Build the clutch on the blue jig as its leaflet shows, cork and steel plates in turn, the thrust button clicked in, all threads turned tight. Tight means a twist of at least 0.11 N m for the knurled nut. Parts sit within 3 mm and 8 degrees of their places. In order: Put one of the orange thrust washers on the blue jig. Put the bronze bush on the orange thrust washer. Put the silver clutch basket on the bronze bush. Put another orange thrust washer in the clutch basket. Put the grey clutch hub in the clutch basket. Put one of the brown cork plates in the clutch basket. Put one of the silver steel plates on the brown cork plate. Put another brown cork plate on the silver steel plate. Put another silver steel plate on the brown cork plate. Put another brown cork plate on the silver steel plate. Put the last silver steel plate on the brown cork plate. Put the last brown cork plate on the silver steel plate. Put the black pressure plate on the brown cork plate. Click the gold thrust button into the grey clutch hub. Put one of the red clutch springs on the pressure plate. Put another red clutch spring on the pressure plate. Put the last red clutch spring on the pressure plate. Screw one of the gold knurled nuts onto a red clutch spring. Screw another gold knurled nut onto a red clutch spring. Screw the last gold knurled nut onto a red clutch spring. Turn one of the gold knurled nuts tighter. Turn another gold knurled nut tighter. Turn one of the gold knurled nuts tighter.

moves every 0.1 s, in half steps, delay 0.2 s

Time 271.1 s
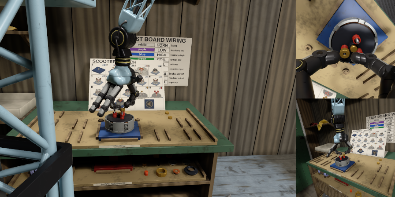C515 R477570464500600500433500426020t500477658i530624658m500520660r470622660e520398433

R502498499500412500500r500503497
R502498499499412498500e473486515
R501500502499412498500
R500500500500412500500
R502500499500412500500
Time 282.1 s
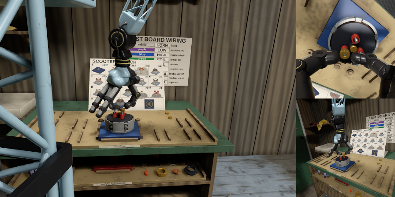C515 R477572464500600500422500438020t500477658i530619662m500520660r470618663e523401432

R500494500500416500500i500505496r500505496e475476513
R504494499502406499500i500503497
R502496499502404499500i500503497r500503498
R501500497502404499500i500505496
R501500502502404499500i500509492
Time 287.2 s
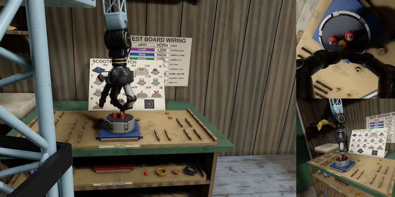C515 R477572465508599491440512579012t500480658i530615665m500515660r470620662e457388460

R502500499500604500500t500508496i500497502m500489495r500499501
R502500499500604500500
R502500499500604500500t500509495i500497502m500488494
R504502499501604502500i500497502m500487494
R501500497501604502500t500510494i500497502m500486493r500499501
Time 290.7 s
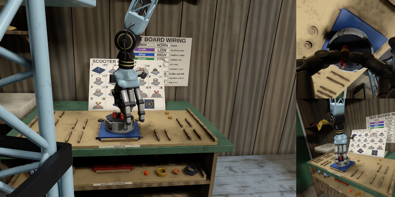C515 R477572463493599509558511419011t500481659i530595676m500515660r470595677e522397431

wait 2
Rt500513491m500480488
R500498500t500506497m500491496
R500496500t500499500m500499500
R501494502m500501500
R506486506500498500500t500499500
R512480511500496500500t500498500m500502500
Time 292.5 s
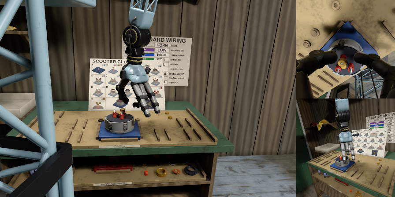C515 R485568469492599507576510435030t500472658i530622659m500526660r470624658e506387439

R533504523498464501500r500502498
R531504525500462500500
R539508529501454497500
R547512535501446496500
R553512540499442496500
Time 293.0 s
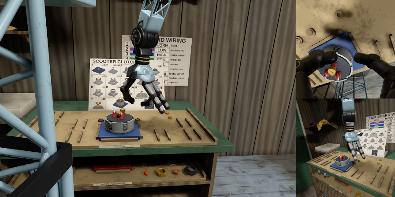C515 R492569475492600503592509461030t500472658i530625657m500526660r470625657e524396428

R554512541499438498500
R556514543501434497500e553572462
R559514544503432495500e563594448
R559514546503432495500e560604445
R561514545503432495500e537584465
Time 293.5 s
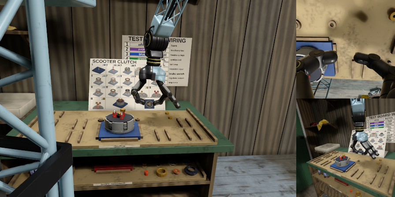C515 R506573484494600499599506513030t500472658i530625657m500526660r470625657e537411420

R559514546503432497500e517562486
R557514546503432497500e514562485
R557516545503432497500
R560520541505434496500e505552496
R548520537505444496500
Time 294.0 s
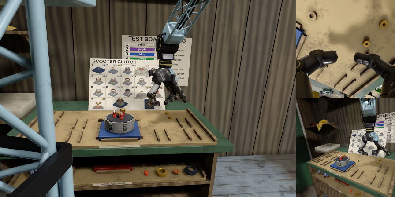C515 R521576496497600498574503567030t500472658i530625657m500526660r470625657e546433411

R528520522503464497500
R514514512501482497500
R508508506501492497500
R505504503
hold
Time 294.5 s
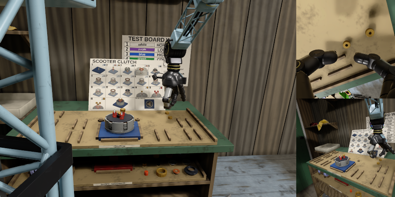C515 R531581503499600499541501591030t500472658i530625657m500526660r470625657e546442412

R500502500
hold
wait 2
R498514501
R498530501
R497546499501498502500
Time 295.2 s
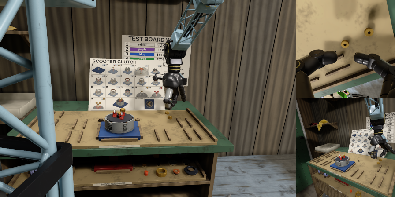C515 R532582503500600500540500592030t500472658i530625657m500526660r470625657e546443412

R500550500
R500542500
R498532501
R498516501
hold
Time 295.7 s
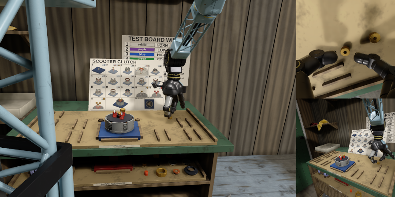C515 R532591503499600500539501592030t500472658i530625657m500526660r470625657e544451413

hold
Rt500502500m500499500
Rt500505500m500495500
hold
Rt500504500m500495500
Rt500503500m500495500
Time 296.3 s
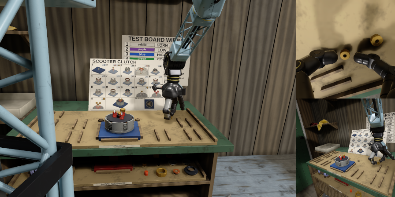C515 R532594503500600500539500592028t500474658i530625657m500525660r470625657e544452414

Rt500503500m500495500
Rm500495500
Rt500504499m500495500
Rt500504499m500495500
Rt500500499m500499499
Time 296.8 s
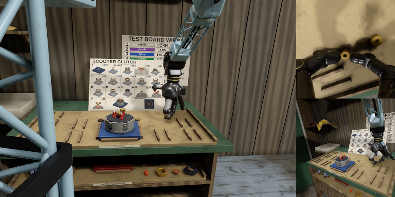C515 R532594503500600500539500592015t500478658i530625657m500517660r470625657e544452414

Rt500501498i500498502m500496497r500497503
Rt500502498i500495504m500495497r500493506
R500498500t500503499i500493506m500495498r500493506
R500486500i500493506m500495498r500493506
R500472500t500504499i500492506m500494498r500492506
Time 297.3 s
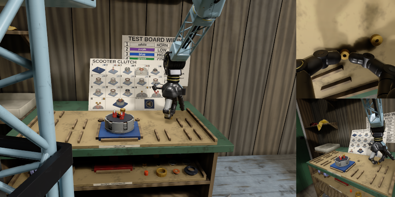C515 R532594503500600500539500592013t500479657i530621660m500516659r470621661e544452414

R497450497t500505498i500492506m500493497r500492506
R494436494500496500500i500493505
R486430488500474500500i500492505r500493504
R478436478500450500500
R472446471500428500500i500495503r500495503
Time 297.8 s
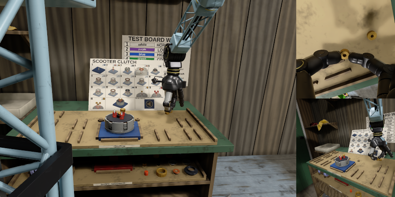C515 R531583503500600501537500593012t500479658i530611668m500515660r470611668e546445412

R469458468498420501500i500494503r500493504
R473474475498434501500
R480488483498458501500e519530468
R489494491500476500500i500495502r500497501
R498498492
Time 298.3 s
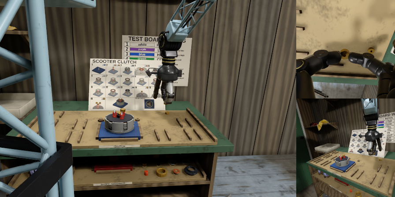C515 R524572496500600501480499598012t500479658i530601673m500515660r470601674e549434406

R500496500i500495502r500497501
Rr500496501e508542480
Re509540482
hold
hold
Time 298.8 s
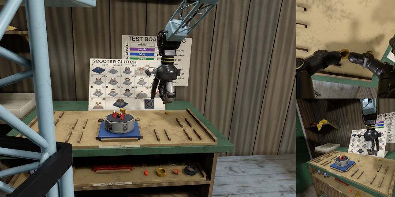C515 R523572495500600501473499596012t500479658i530596676m500515660r470596676e551438402

R489494491
R477486480
R464478468e519518467
R453474459497500499500e519514462
R442474445
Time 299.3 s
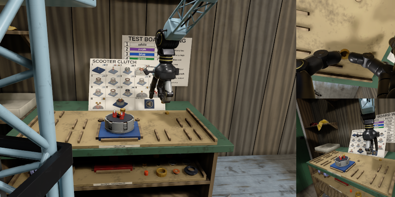C515 R520570493500600501473499596012t500479658i530595676m500515660r470594676e551436402

R431474438
R421482431
R422486429e507480483
R421492427e504490488
R421496427e502498493
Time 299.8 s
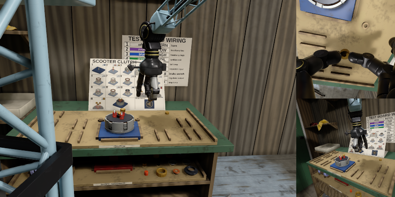C515 R503564478501600500473500596012t500479658i530595676m500515660r470594676e554434395

R423498431e501498497
R426502434498496501500e501502502
R437504443498482501500e497500509
R447508454498462501500e493498517
R465510471498436501500e490486522
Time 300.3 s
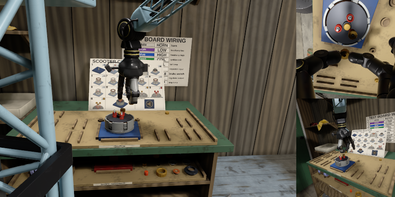C515 R484563461501600500471500596012t500479658i530595676m500515660r470594676e555432393

R479512482498422501500e486480528
R491508492498436501500e490482520
R495504497498462501500e492486515
R500500500500478500500
R500500500500482500500e492480513
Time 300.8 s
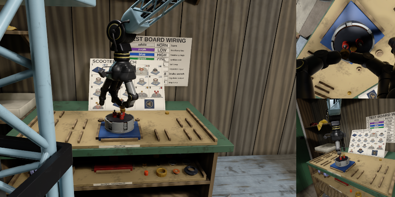C515 R477565455501600500430501571012t500479658i530595676m500515660r470594676e552429399

R497502499500482500500e470440543
R497502499500482500500e441398576
R498500501500482500500e415374595
R500498500498482501500e401378596
R502496499498482501500e389390593
